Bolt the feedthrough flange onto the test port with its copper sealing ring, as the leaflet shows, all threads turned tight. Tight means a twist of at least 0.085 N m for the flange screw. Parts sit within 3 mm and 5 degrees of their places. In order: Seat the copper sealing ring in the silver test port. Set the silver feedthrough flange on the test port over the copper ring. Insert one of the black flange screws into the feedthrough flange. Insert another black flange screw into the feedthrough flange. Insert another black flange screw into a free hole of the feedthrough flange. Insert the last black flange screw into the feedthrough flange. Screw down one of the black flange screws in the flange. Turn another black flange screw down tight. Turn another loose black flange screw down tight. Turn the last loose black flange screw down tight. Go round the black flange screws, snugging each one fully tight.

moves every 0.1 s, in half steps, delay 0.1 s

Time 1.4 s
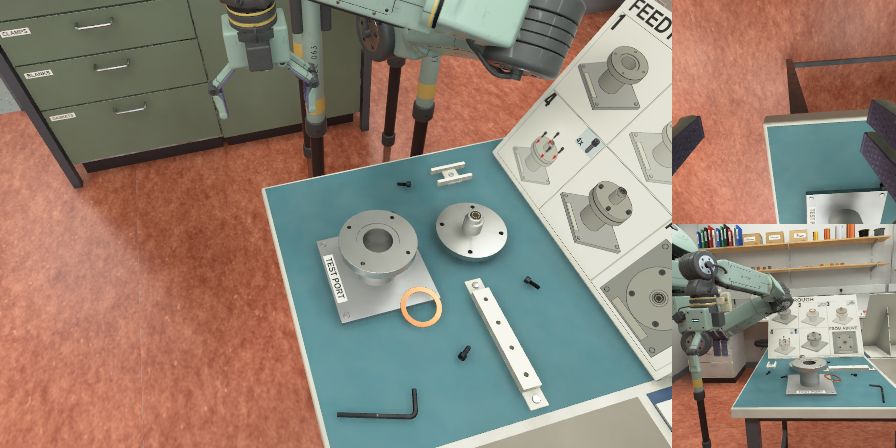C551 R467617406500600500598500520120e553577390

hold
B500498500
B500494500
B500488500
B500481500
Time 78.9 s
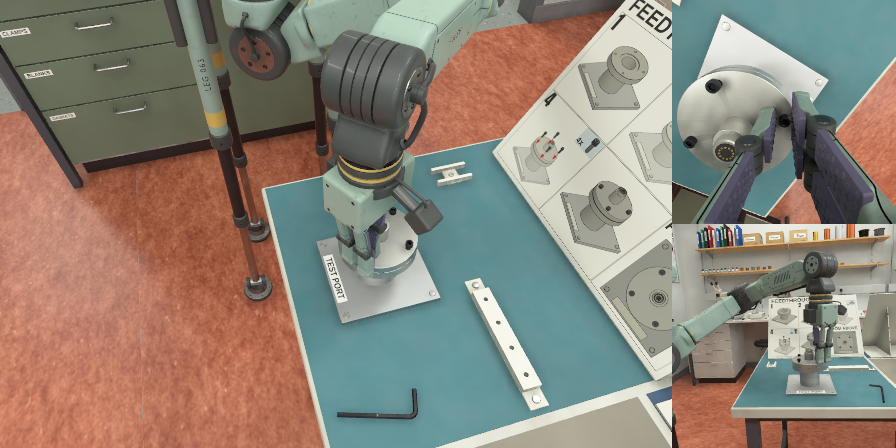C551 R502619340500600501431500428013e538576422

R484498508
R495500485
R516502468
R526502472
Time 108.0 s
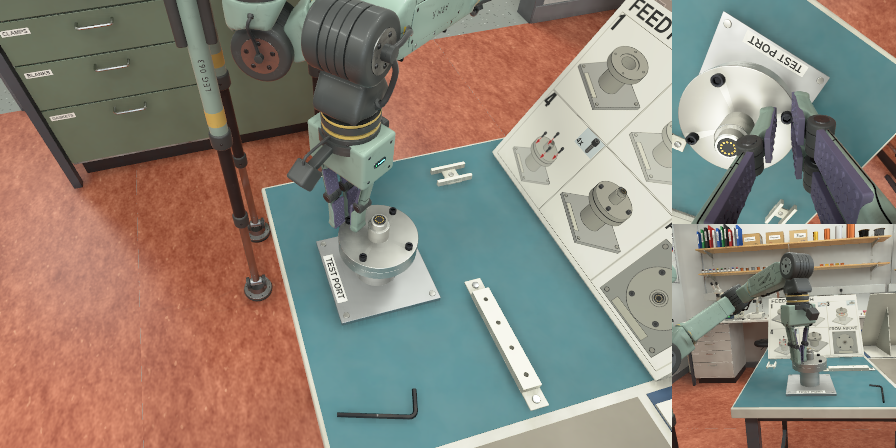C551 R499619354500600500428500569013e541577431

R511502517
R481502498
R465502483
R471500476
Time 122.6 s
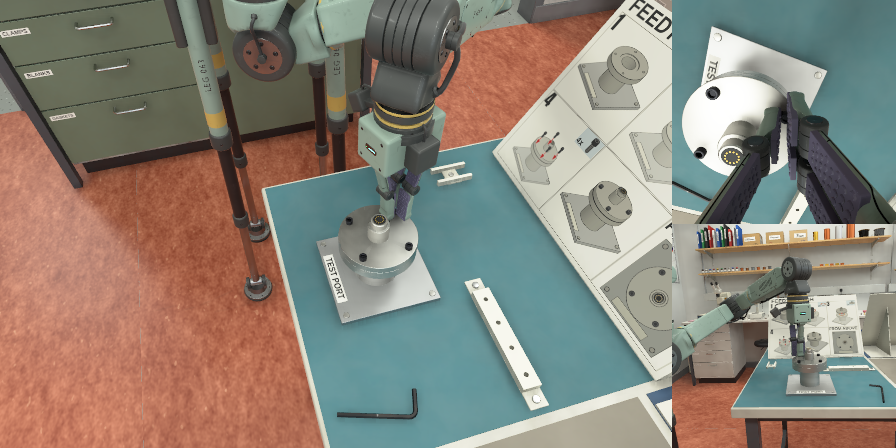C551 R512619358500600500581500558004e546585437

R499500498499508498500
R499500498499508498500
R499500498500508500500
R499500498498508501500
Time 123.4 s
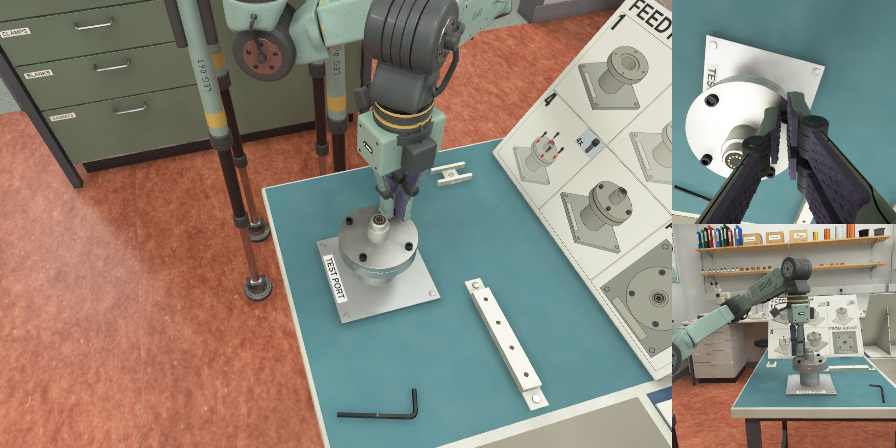C551 R512619358500600501587499549004e547586436

R499500498498508501500e497488508
R499500498500508500500e498490505
R499500498500508500500e498490505
R499500498500506500500e498494505
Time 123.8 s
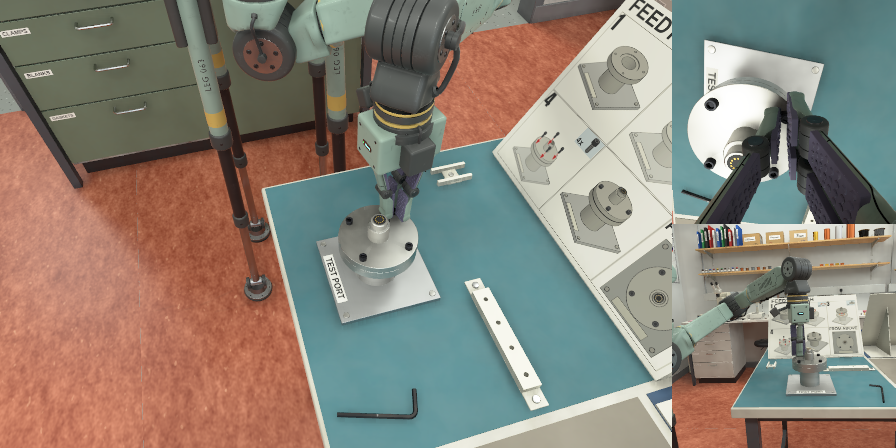C551 R512619358500600501590500544004e546584438

R500500500498506501500e499500503
R500500500498508501500
R499502498500508500500
R499502498500508500500
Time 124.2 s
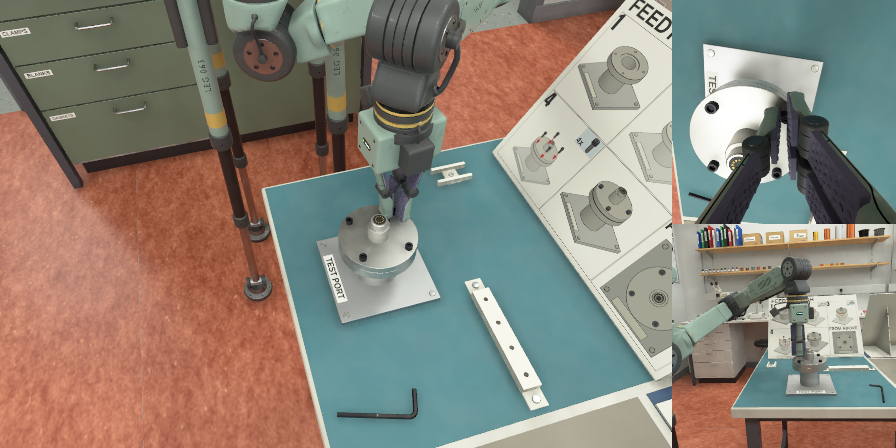C551 R512619358500600500592500540004e546583438

R500500500500498500500
hold
hold
hold
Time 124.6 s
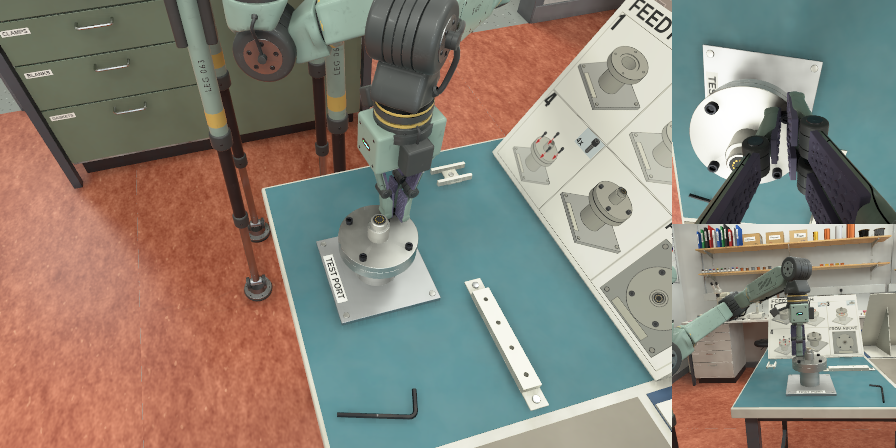C551 R512619358500600500592500540004e546583438

hold
R500500500500500500510
R500500500500500500509
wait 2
R500490500500498500500
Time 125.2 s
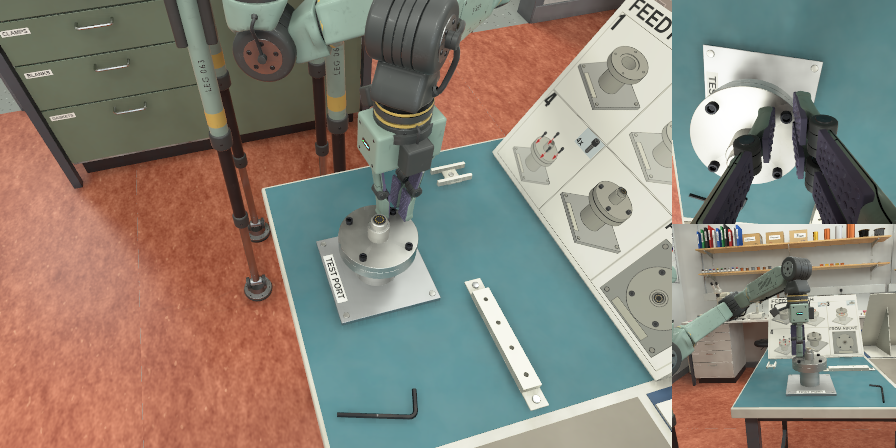C551 R512619358500600500592500540015e546583438

R499468498500492500500
R495444489498476501500
R484426472500448500500
R476428454500424500500
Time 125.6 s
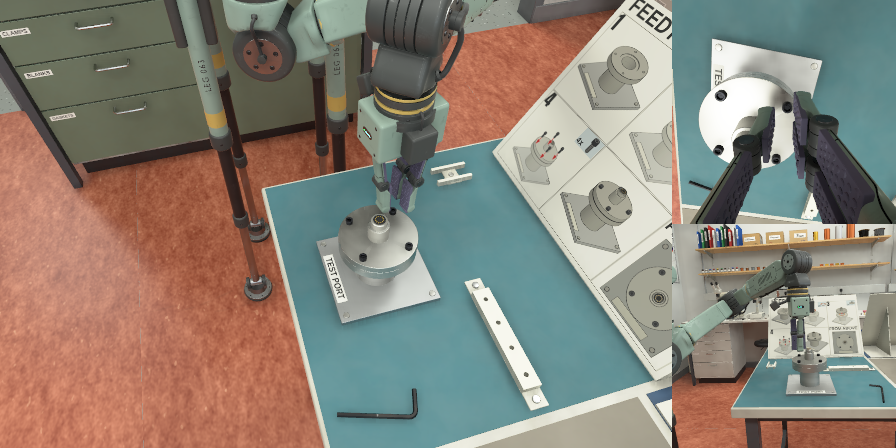C551 R512612357500600500588500548015e544579437

R469460440500410500500e462458445
R469502437500408500500e474488442
R471546441500410500500e491518444
R476568454499424498500e501528462
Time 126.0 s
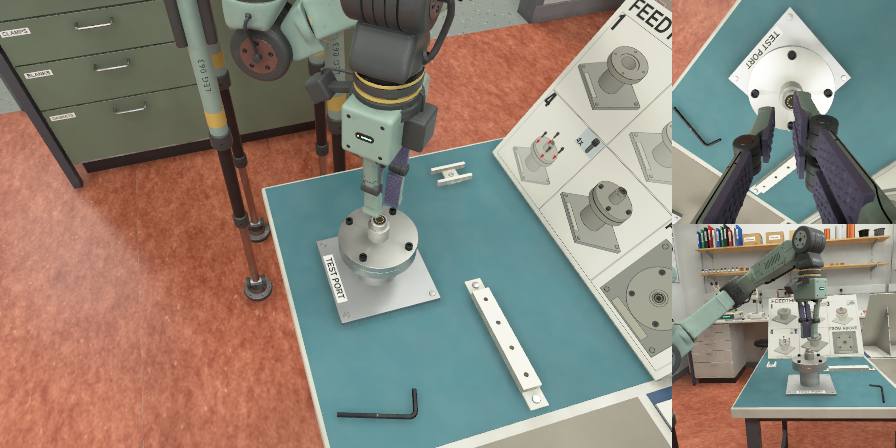C551 R505603346499600500542500591015e536570426

R486570476498454501500e506522486
R497552493498480501500e510518502
R500534500
R500518500
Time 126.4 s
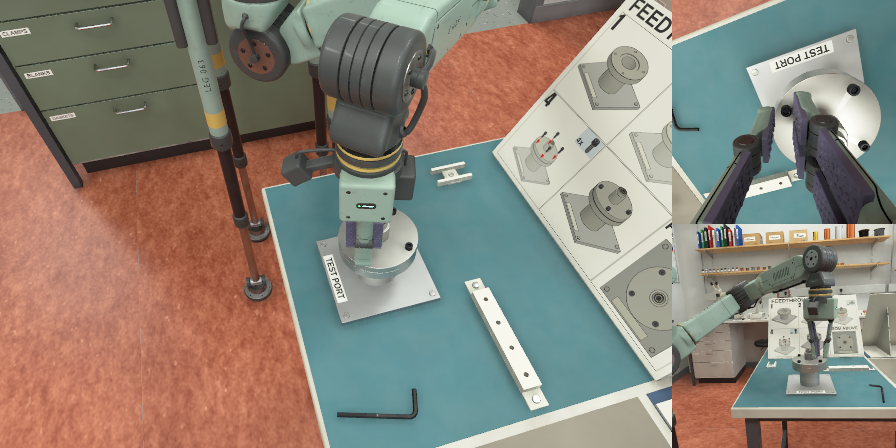C551 R502617339500600500505500600015e536575421

hold
hold
hold
R501500502500500500485
hold
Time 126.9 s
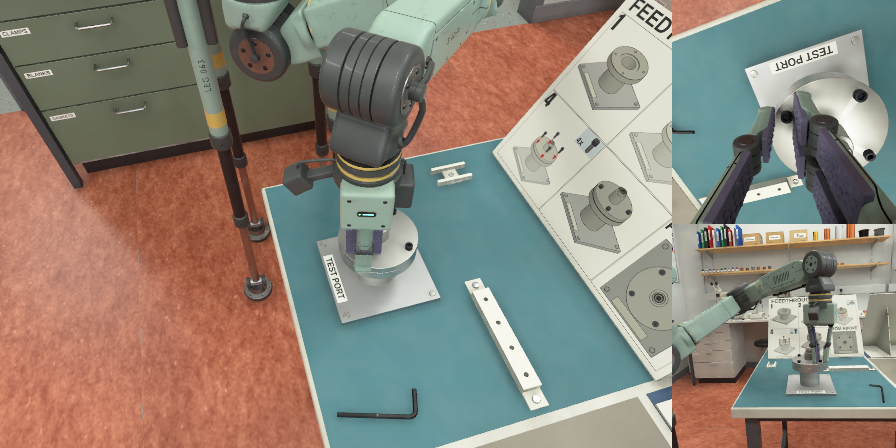C551 R502619339500600500504500600015e537576421

hold
hold
hold
hold
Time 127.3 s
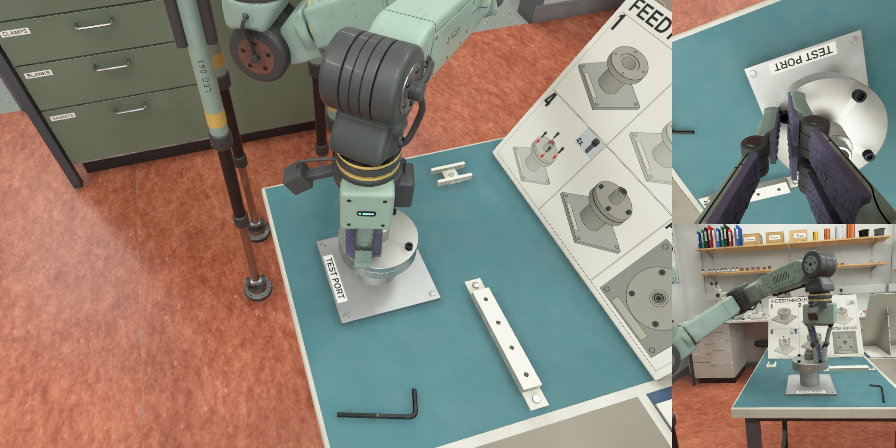C551 R502619339500600500504500600006e537576421

R500500500500502500500
R500500500500508500500
R500500500500516500500
R500500500500520500500
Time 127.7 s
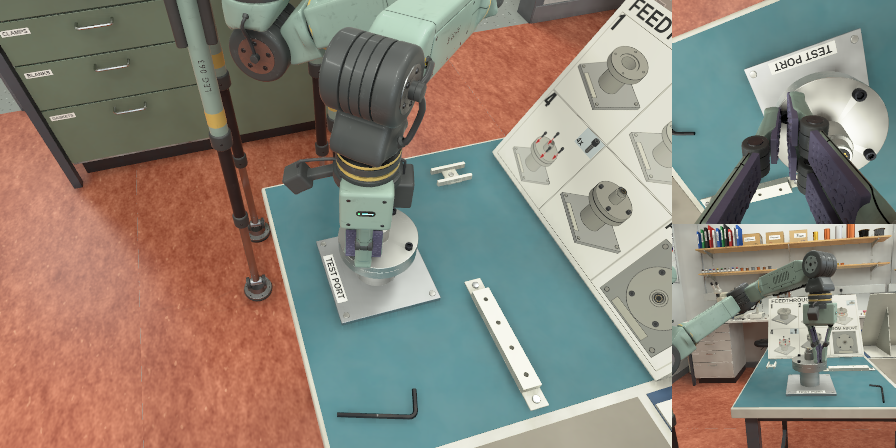C551 R502619339500600500507500600004e537576421

R500500500500520500500
R500500500500496500500
hold
hold
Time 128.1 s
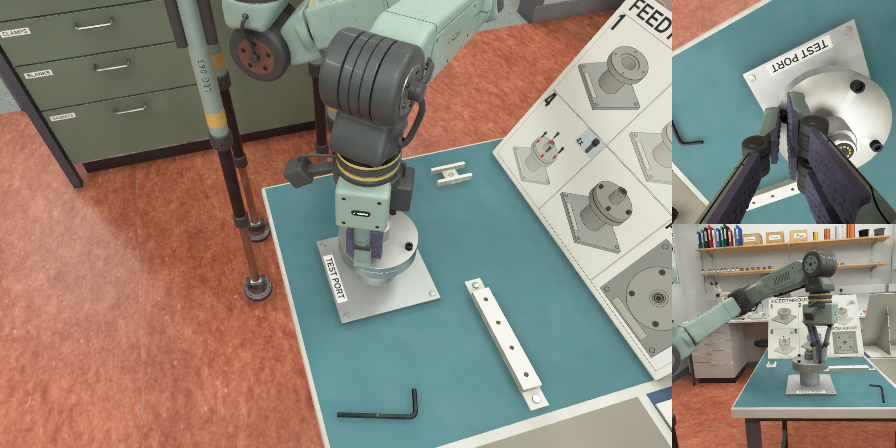C551 R502619339499600500515500599005e538577420

hold
hold
R500500500500500500510
R500500500500500500509
hold
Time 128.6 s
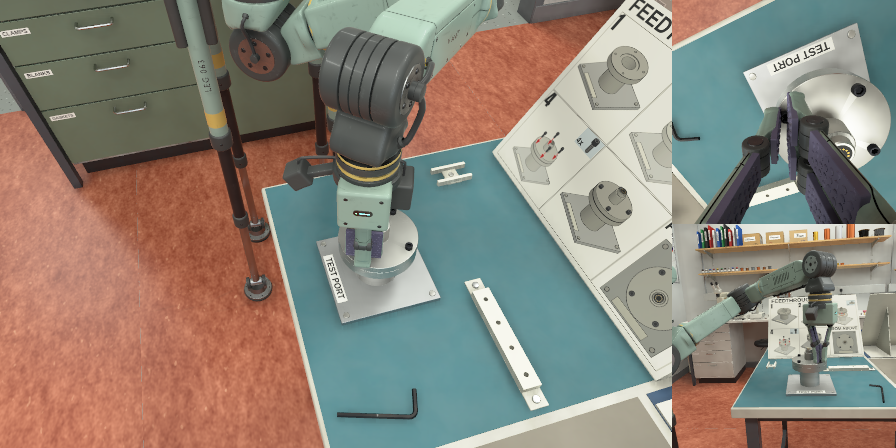C551 R502619339500600500512500599006e537577420

hold
R500496500
R500480500
R499460503500502500500
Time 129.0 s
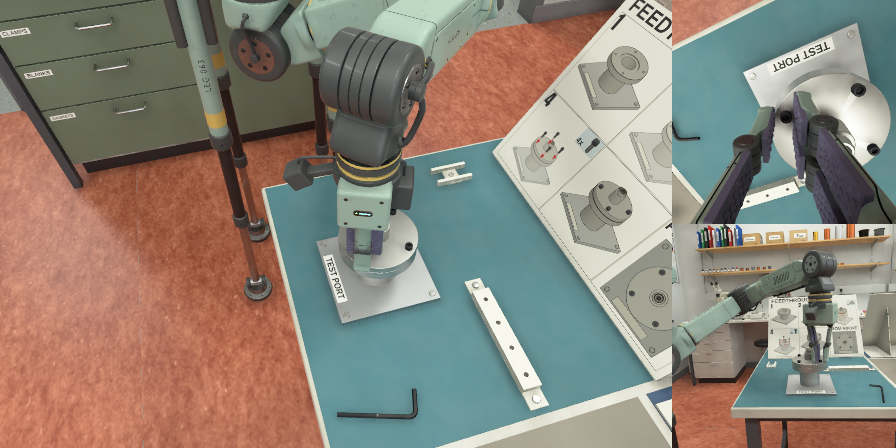C551 R502619339500600500512500599015e537577421

R497440512500512500500
R491438527500526500500
R482476555500548500500
R477526576501560497500
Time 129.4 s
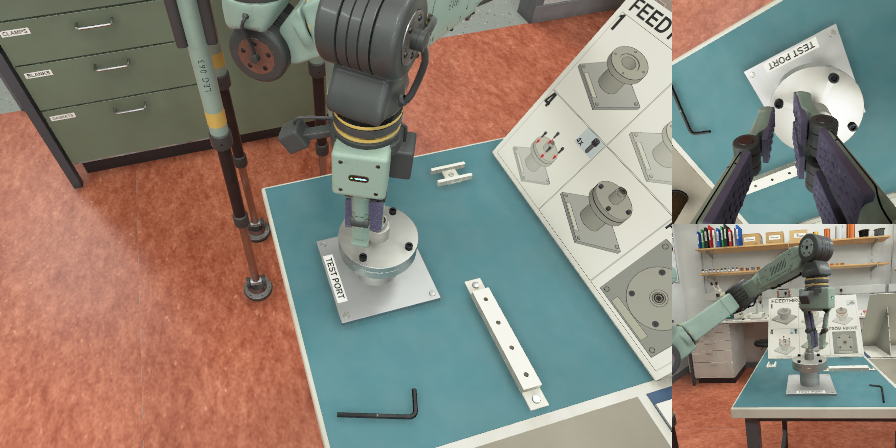C551 R501607342499600500522501597015e536573422

R484554559502548499500
R493558526501526502500
R496546506
R499526503502502499500
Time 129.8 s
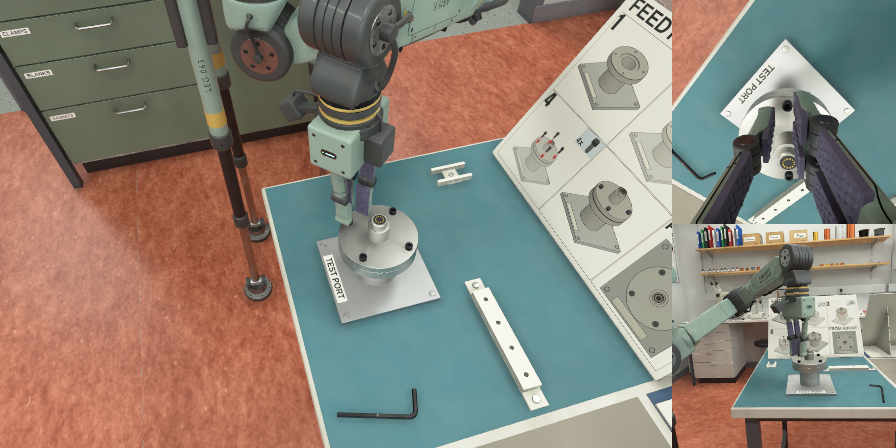C551 R498615354500600499553501585015e542580429

R500510500
hold
R500500500
hold
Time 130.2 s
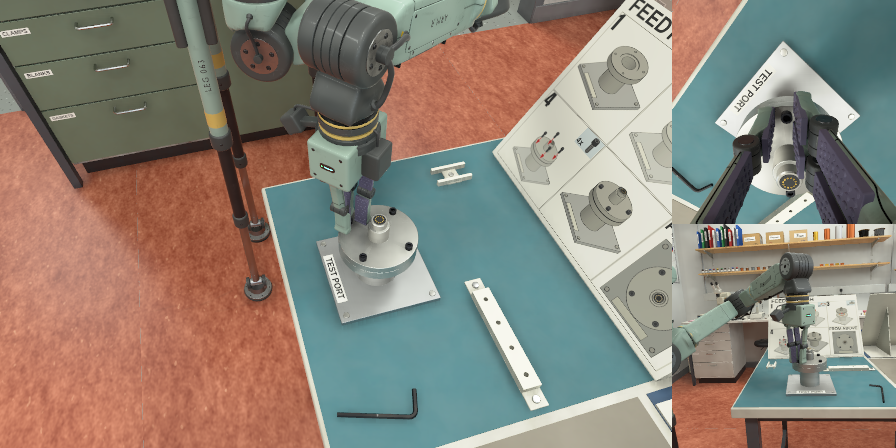C551 R498619354500600500554500584015e543582428

hold
hold
R500500500500500500485
hold
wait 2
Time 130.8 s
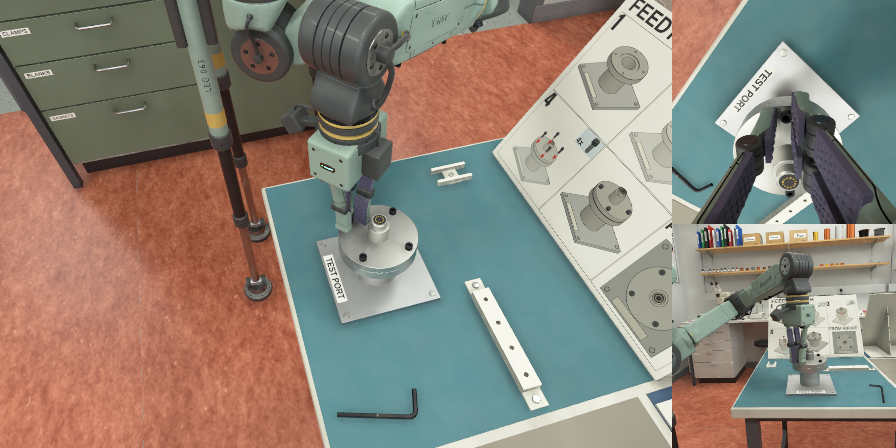C551 R498619354500600500554500584009e543582428

hold
hold
R500500500500504500500
R500500500500512500500
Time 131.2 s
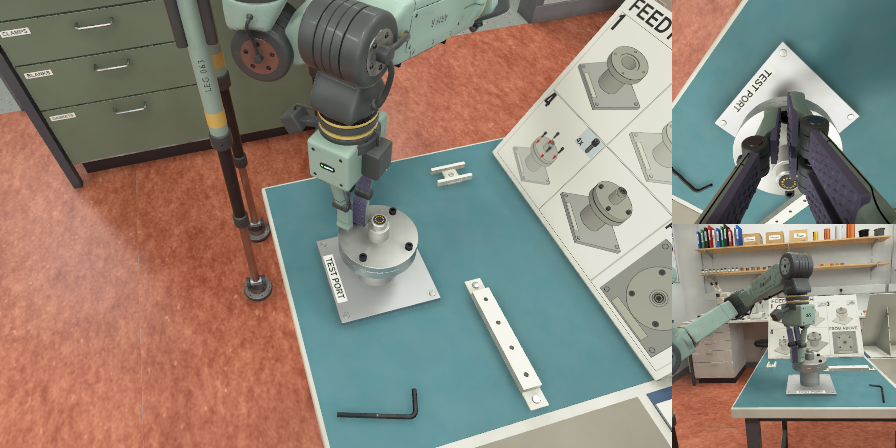C551 R498619354500600500554500584005e543582428

R498500501498520501500
R498500501498522501500
R498500501500518500500
R500500500502512499500
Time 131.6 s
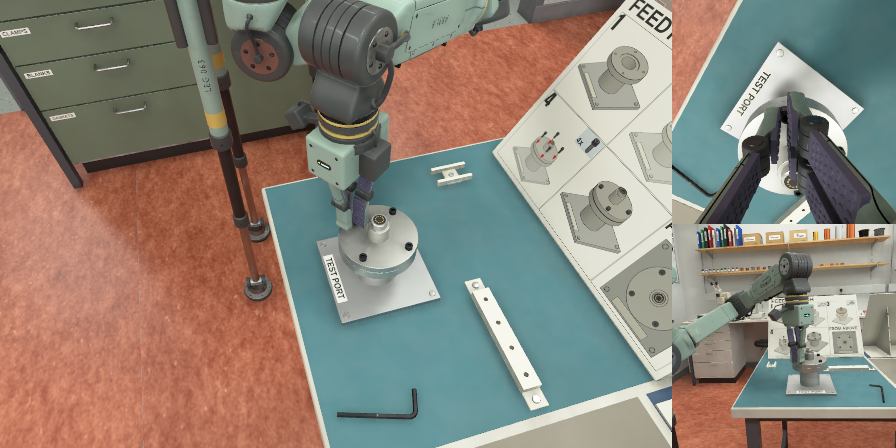C551 R498619354500600499563500577004e543583428

R500500500501510502500
R500500500501508502500
R500500500500500500500
hold
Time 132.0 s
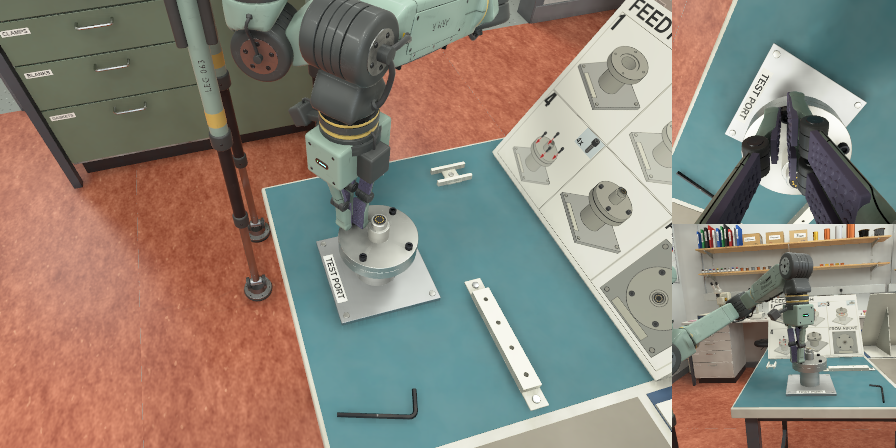C551 R498619354500600500569500572004e543584427

hold
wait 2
R500500500500500500510
R500500500500500500509
hold
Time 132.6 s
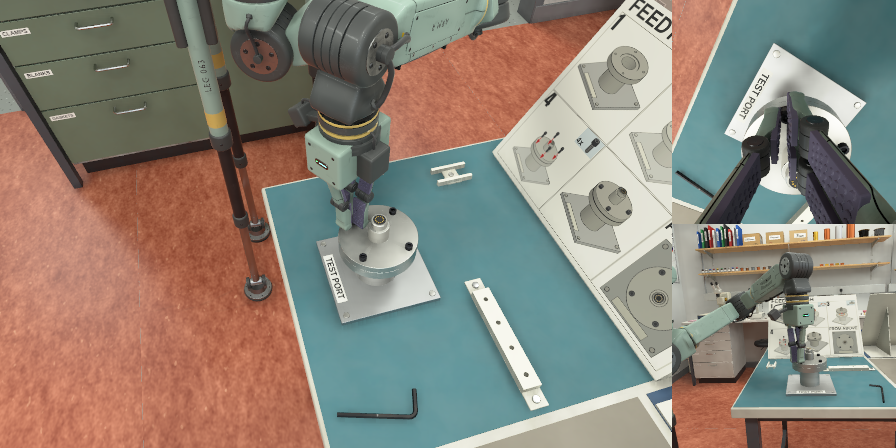C551 R498619354500600500568500573005e543584427

hold
hold
R500488500500498500500
R502468499500496500500
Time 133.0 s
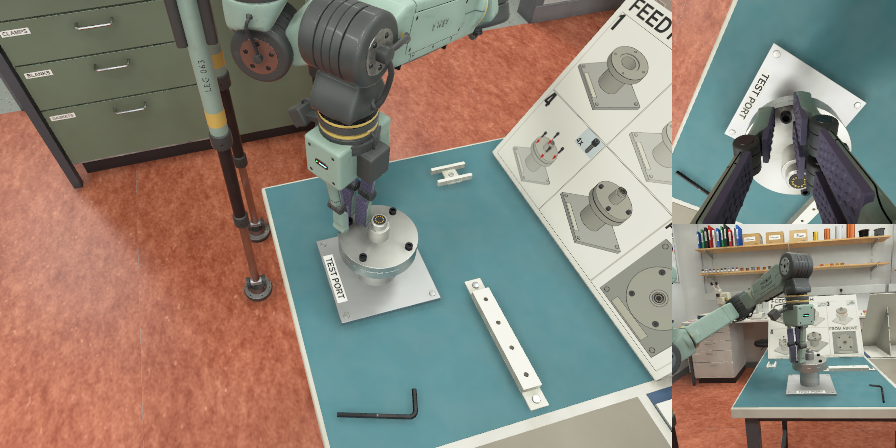C551 R498619354500600500568500573015e543584427

R513444494500486500500
R526422485500472500500
R547434473500456500500
R568466462500444500500
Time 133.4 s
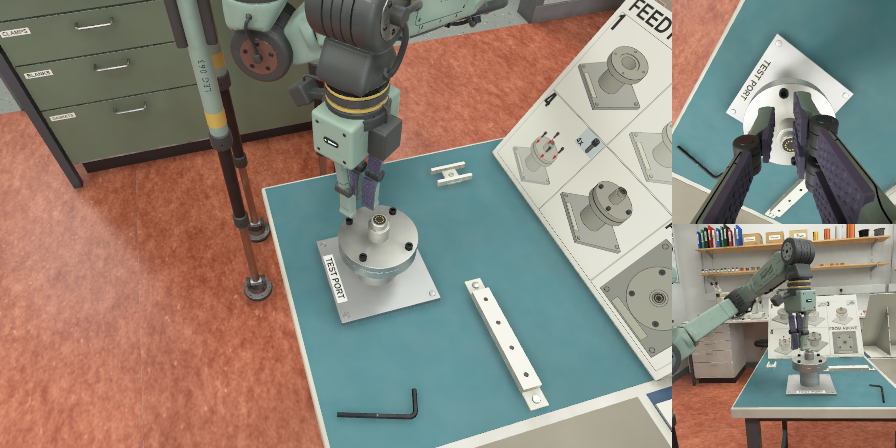C551 R501607352500600500559500581015e541578427

R574514460500442500500
R559558469500450500500
R537572480499464498500
R518562491499480498500
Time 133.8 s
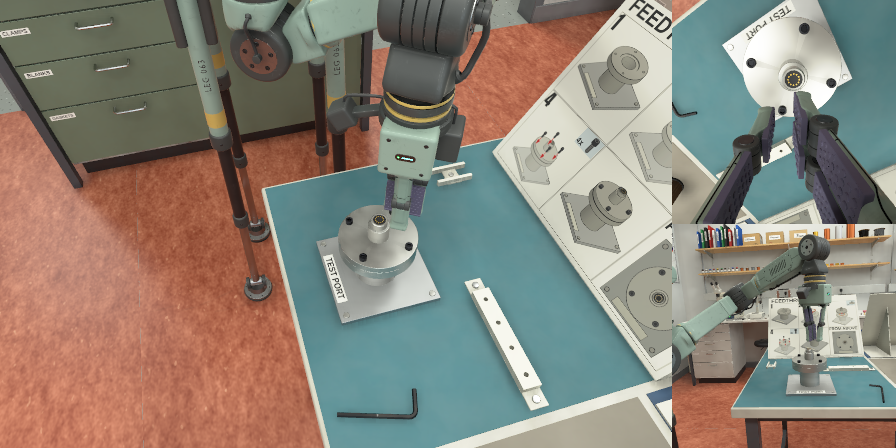C551 R514608345499600501523500597015e540577426

R504542498
R500526500
R500512500
hold
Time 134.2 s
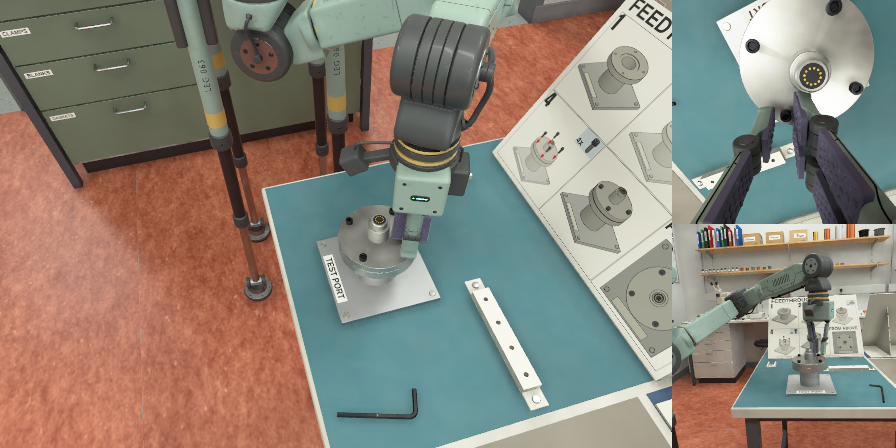C551 R517618343500600500514500599015e542581427

R500502500
hold
R500500500500500500485
hold
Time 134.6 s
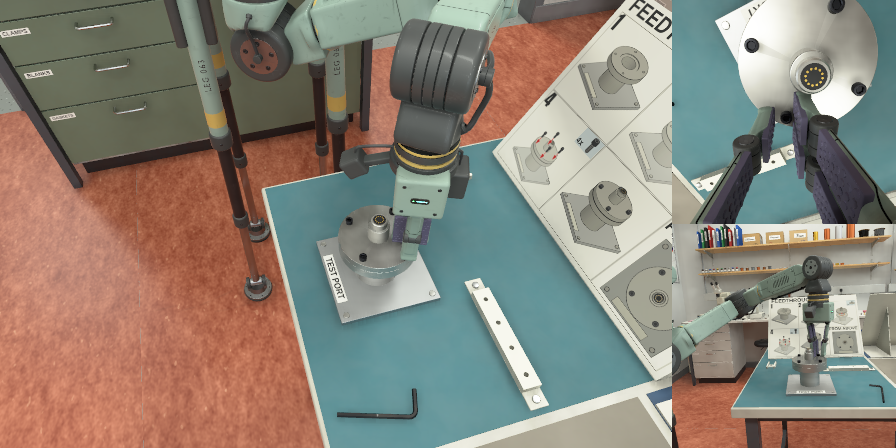C551 R517619343500600500514500599015e542581427

hold
hold
hold
hold
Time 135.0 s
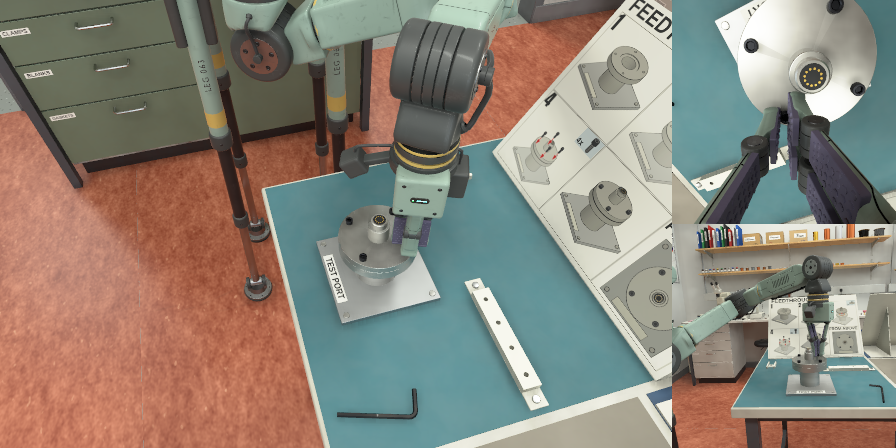C551 R517619344500600500514500599005e542581427

hold
R500500500500504500500
R500500500500514500500
R498500501500520500500
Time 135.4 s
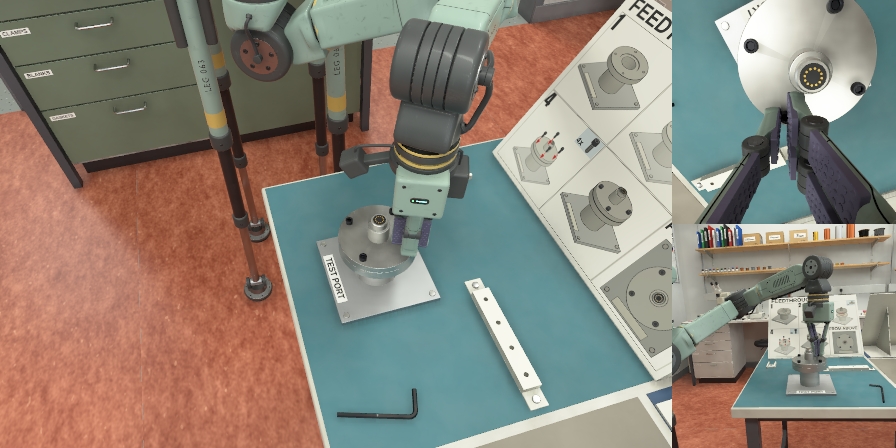C551 R517619344500600500515500599005e542581427

R498500501500522500500
R498500501500518500500
R500500500500492500500
hold
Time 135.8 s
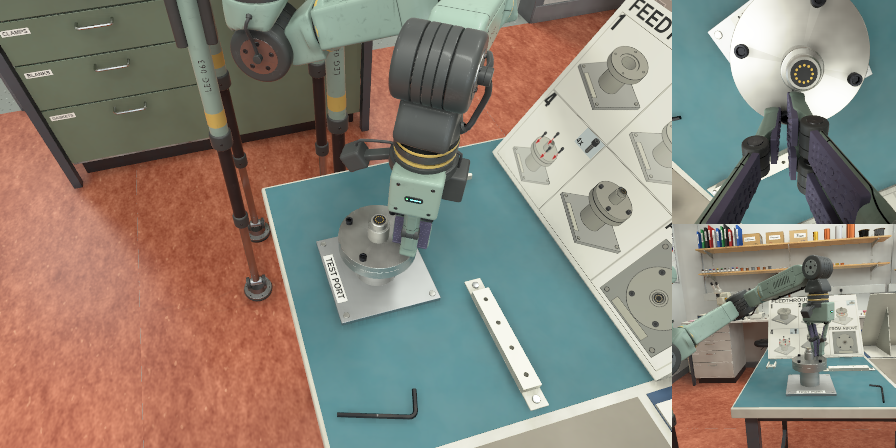C551 R517619344500600500528500596005e542582427

hold
hold
hold
R500500500500500500510
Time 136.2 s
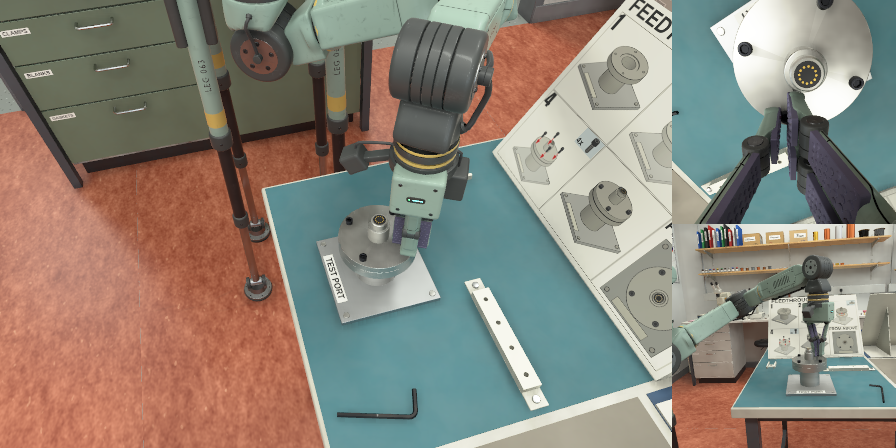C551 R517619344500600500522500597004e542582427

R500500500500500500509
hold
hold
R500492500
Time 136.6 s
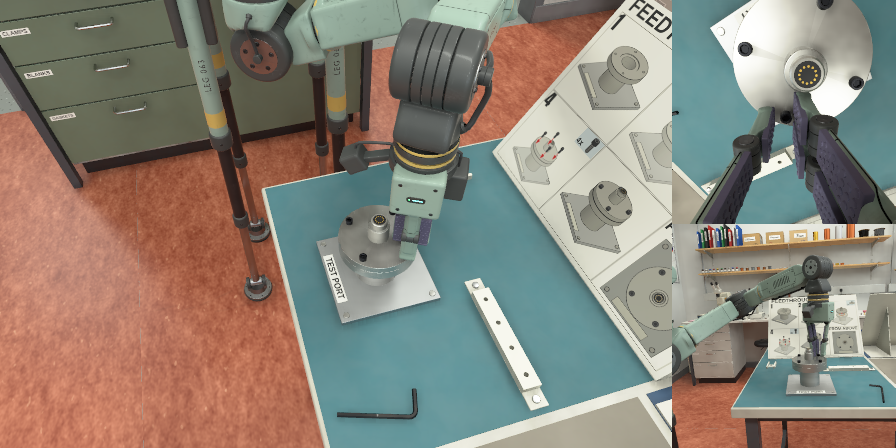C551 R517619344500600500522500597015e542582427

R499474503
R495454513500496500500
R491440536500488500500
R485456556500482500500
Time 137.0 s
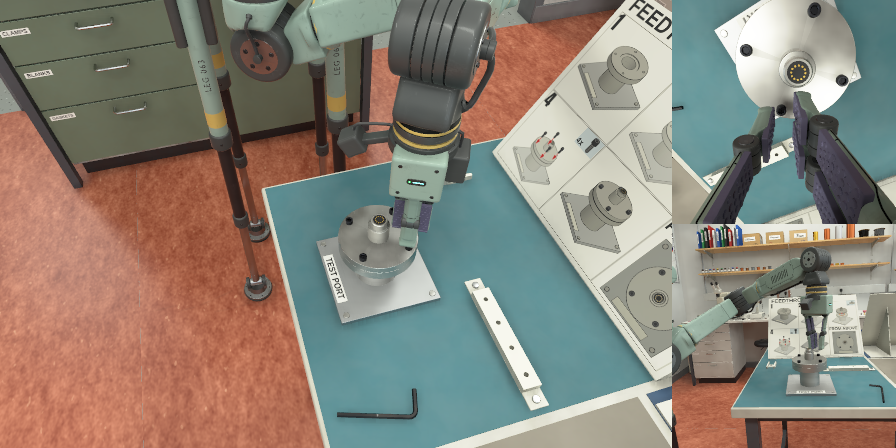C551 R516612346500600500520500598015e541579427

R482506564500480500500
R484542554501482502500
R492552530
R498542510501496502500
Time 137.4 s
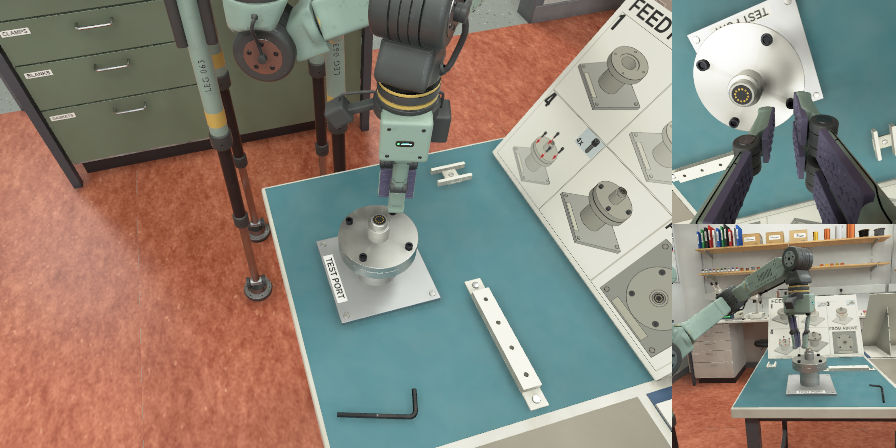C551 R513614358500600500507500600015e543577438

R498528501
R500514500
R500506500
hold
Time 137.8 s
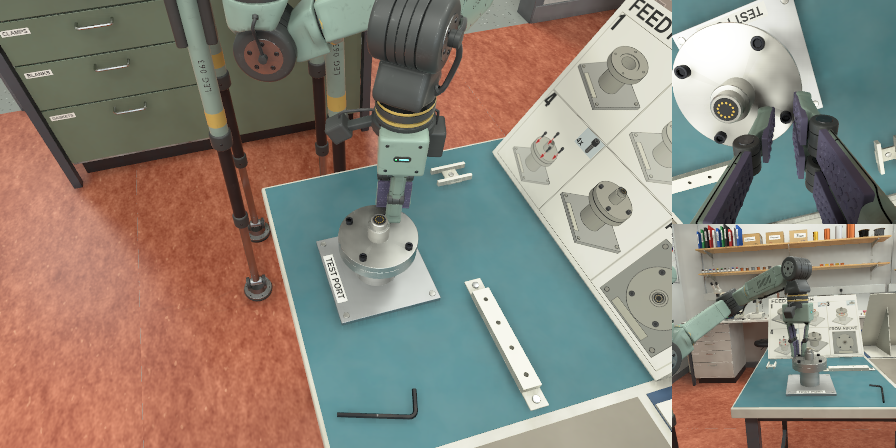C551 R513619358500600500506500600015e545580440

hold
hold
R500500500500500500485
hold
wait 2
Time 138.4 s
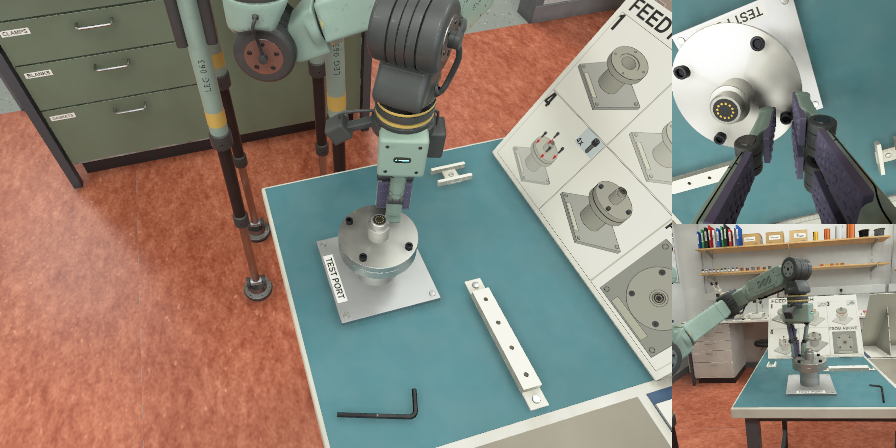C551 R512619358500600500506500600010e545580440

hold
hold
R500500500500504500500
R500500500500512500500
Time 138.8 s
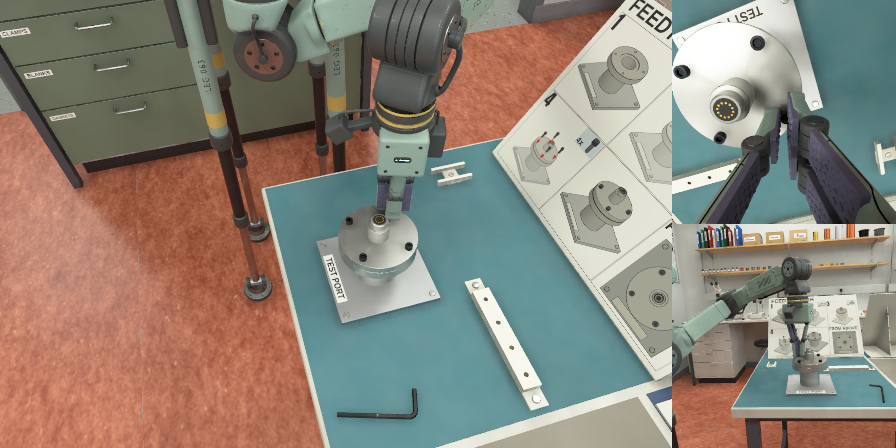C551 R513619358500600500506500600005e545580440

R500500500500520500500
R500500500500522500500
R500500500500518500500
R500500500500494500500
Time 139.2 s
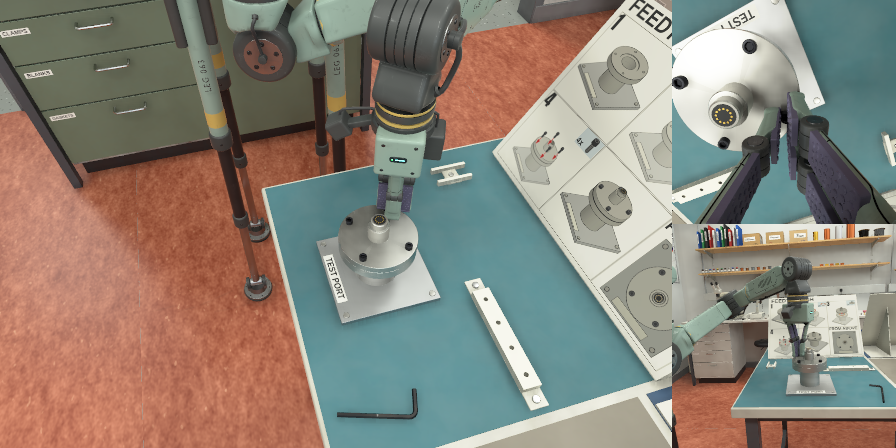C551 R512619358500600500518500598004e545582439

R500500500500486500500
hold
hold
hold
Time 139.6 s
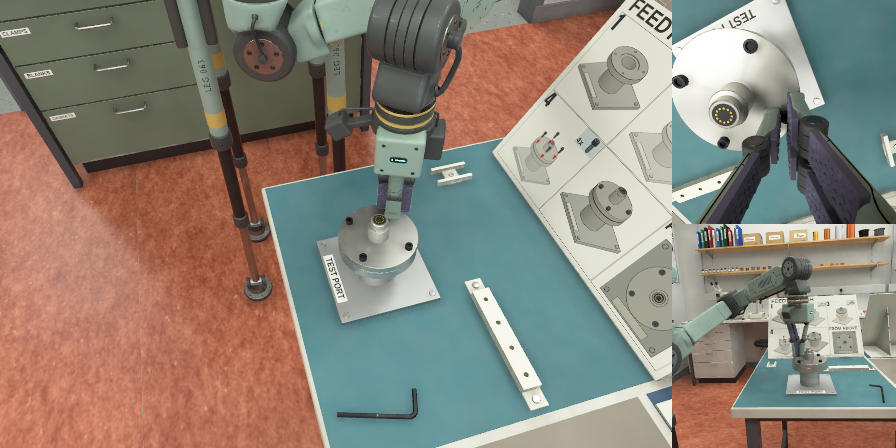C551 R512619358500600500515500599004e545581439

R500500500500500500510
R500500500500500500509
hold
hold
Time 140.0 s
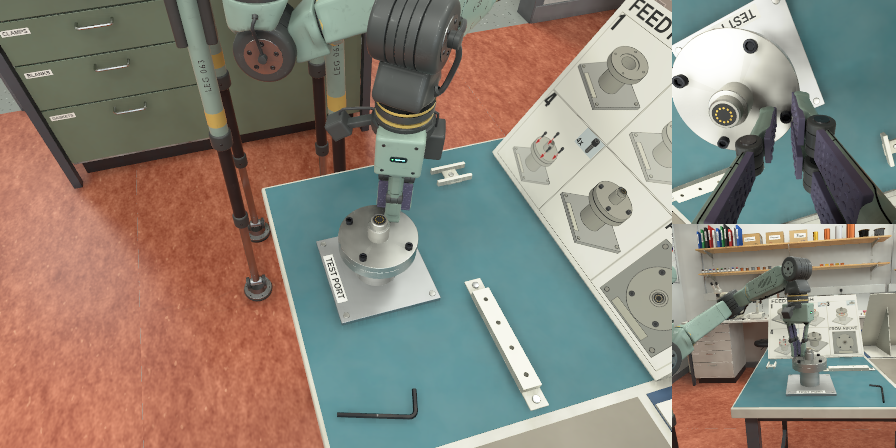C551 R513619358500600500515500599015e545581439

R500492500
R500472500
R496448491500498500500
R486428476500496500500
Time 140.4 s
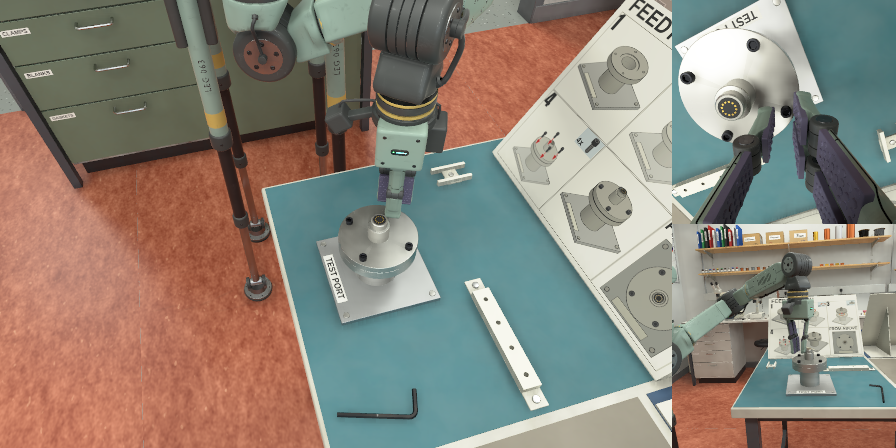C551 R512615358500600500515500599015e545580439

R474430455500494500500
R464460435500494500500
R461502428500492500500
R468548438499492498500
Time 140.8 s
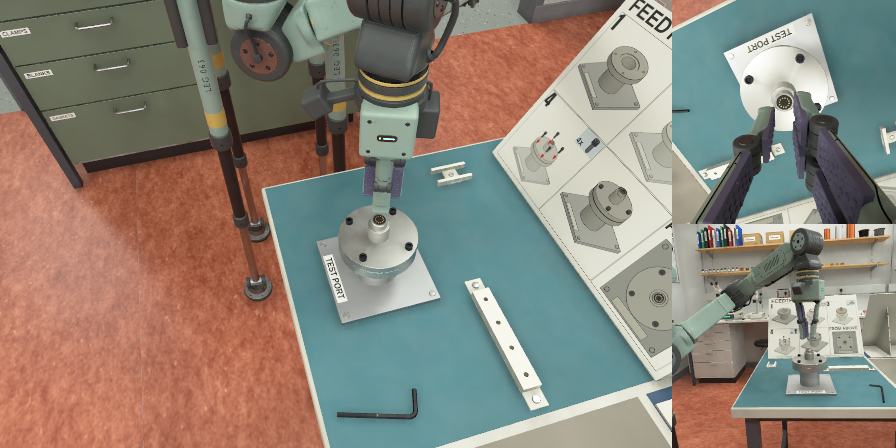C551 R506603347499600500511500599015e538573428

R477570458
R490564480
R497546495498498501500
R500530500
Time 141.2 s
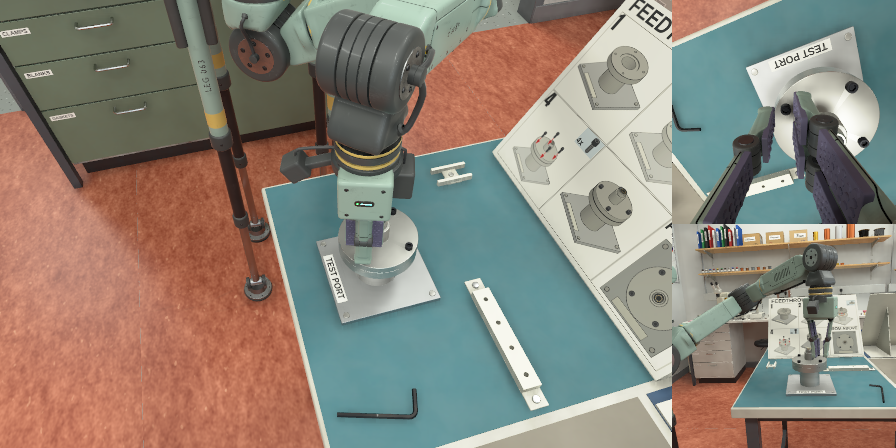C551 R502616339500600500508500600015e537577419

R501516502
R500506500
hold
hold
hold
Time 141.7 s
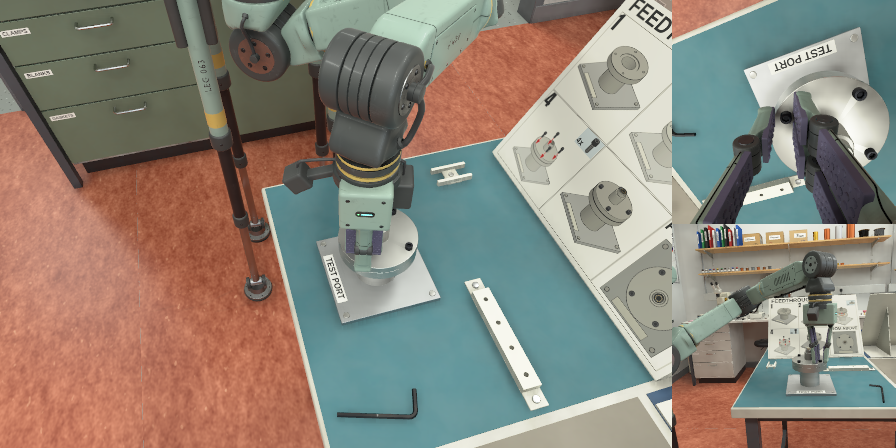C551 R502619339500600500507500600015e538579420

R500500500500500500485
hold
hold
hold
hold
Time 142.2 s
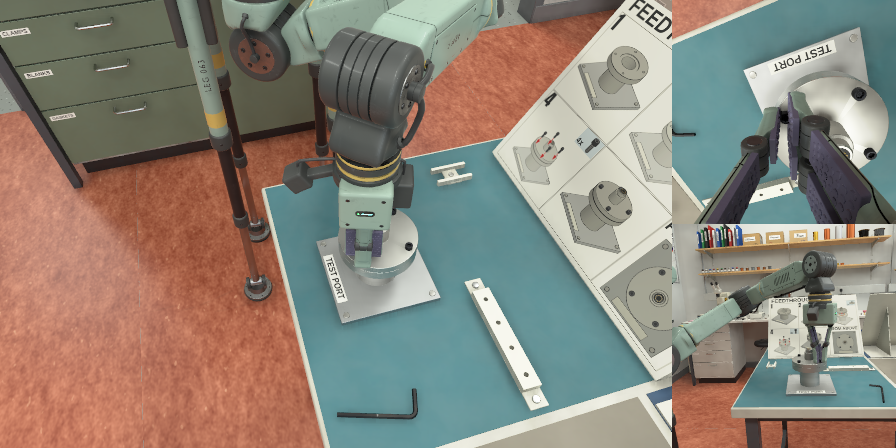C551 R502619339500600500507500600006e538579420

hold
R500500500500504500500
R500500500500512500500
R498500501500518500500
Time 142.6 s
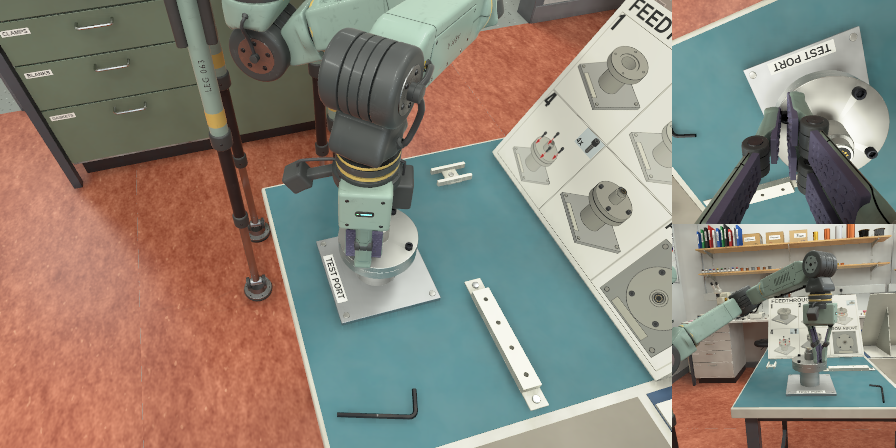C551 R502619339500600500509500600005e538579420

R498500501500522500500
R498500501500520500500
R500500500500494500500
hold
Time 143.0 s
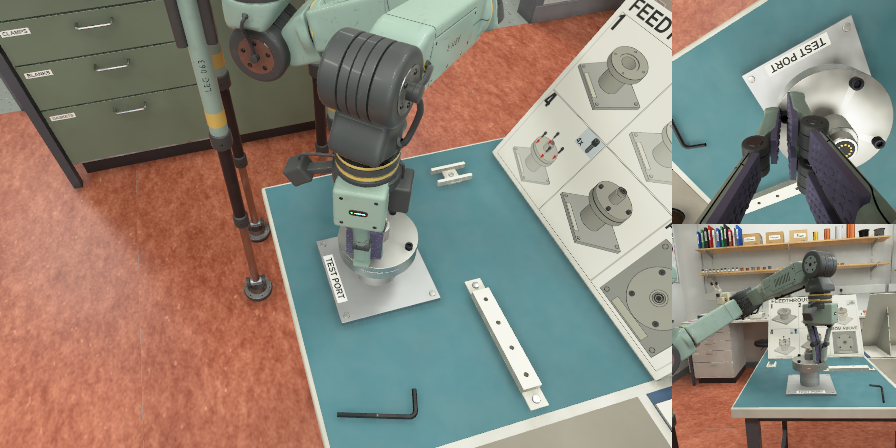C551 R502619339500600500521500598005e538580419

R500500500500494500500
hold
hold
R500500500500500500510
R500500500500500500509
